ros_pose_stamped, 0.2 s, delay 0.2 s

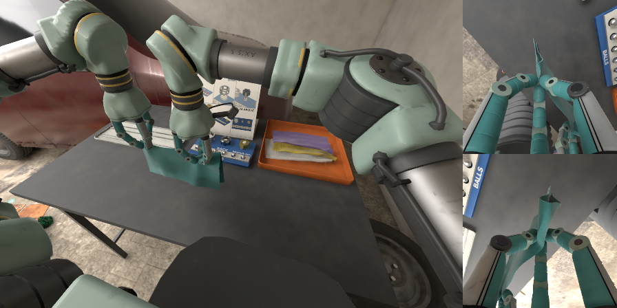R 383 202 185, 4 1 -100, -100 -5 -4, 5, tips 0 -9 147, 9 7 147, -9 7 147. L 375 355 201, 3 0 -100, 100 5 3, 4, tips 0 8 147, 9 -6 148, -9 -6 147. Base. Head 18 42. Camera 105 25 484, 71 23 -67, 31 -95 0
right_pose: {position: {x: 0.3828, y: 0.2023, z: 0.1845}, orientation: {x: -0.725, y: 0.689, z: -0.010, w: 0.015}}
right_gripper: {position: 0.0051}
right_thumb: {thumb_x: 0.0000, thumb_y: -0.0089, thumb_z: 0.1467}
right_index: {index_x: 0.0090, index_y: 0.0070, index_z: 0.1470}
right_middle: {middle_x: -0.0090, middle_y: 0.0071, middle_z: 0.1472}
left_pose: {position: {x: 0.3751, y: 0.3552, z: 0.2014}, orientation: {x: 0.689, y: 0.725, z: 0.013, w: 0.011}}
left_gripper: {position: 0.0044}
left_thumb: {thumb_x: 0.0000, thumb_y: 0.0082, thumb_z: 0.1468}
left_index: {index_x: 0.0093, index_y: -0.0064, index_z: 0.1476}
left_middle: {middle_x: -0.0094, middle_y: -0.0060, middle_z: 0.1473}
base: {forward: 0.0000, left: 0.0000, turn_left: 0.000}
head: {pan: 0.313, tilt: 0.732}

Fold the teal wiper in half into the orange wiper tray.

right_pose: {position: {x: 0.3827, y: 0.2040, z: 0.1840}, orientation: {x: -0.725, y: 0.689, z: -0.011, w: 0.015}}
right_gripper: {position: 0.0000}
right_thumb: {thumb_x: 0.0000, thumb_y: -0.0048, thumb_z: 0.1447}
right_index: {index_x: 0.0083, index_y: 0.0052, index_z: 0.1465}
right_middle: {middle_x: -0.0082, middle_y: 0.0046, middle_z: 0.1466}
left_pose: {position: {x: 0.3753, y: 0.3568, z: 0.2008}, orientation: {x: 0.689, y: 0.725, z: 0.012, w: 0.013}}
left_gripper: {position: 0.0000}
left_thumb: {thumb_x: 0.0000, thumb_y: 0.0044, thumb_z: 0.1452}
left_index: {index_x: 0.0087, index_y: -0.0045, index_z: 0.1470}
left_middle: {middle_x: -0.0089, middle_y: -0.0046, middle_z: 0.1469}
base: {forward: 0.0034, left: -0.0592, turn_left: -0.001}
